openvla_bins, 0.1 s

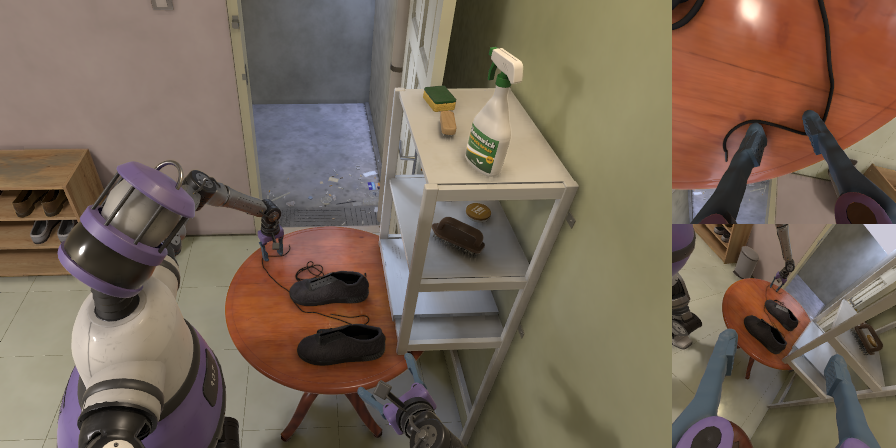R 104 308 973, -29 -25 93, 82 -56 10, 100. L -239 112 1839, -2 75 66, -83 36 -43, 44. Camera 1322, 2 -75 -66

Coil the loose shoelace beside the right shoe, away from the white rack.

128 128 128 128 128 128 255 127 128 127 127 158 155 112
